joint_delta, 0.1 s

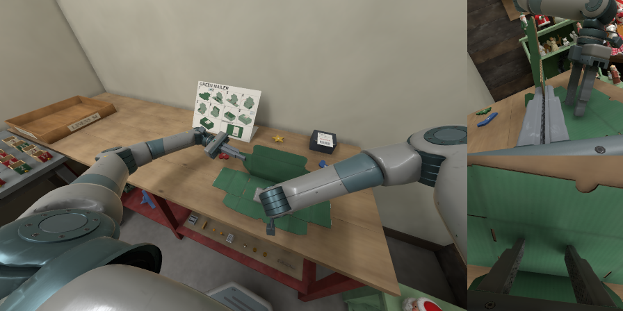R joints 94 3 -120 123 -134 82 -52, 512 46 19, 56 4 -83, -6 100 0, 60. L joints 48 54 -58 82 -22 74 -111, 571 211 145, -13 -99 -2, -96 13 -23, 2. Torso joints 668. Base. Head 26 43. Camera 125 39 598, 65 32 -68, 44 -90 0

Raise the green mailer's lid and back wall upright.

R491501494489500487493501 L556460482420481547563498 T499 B500500501
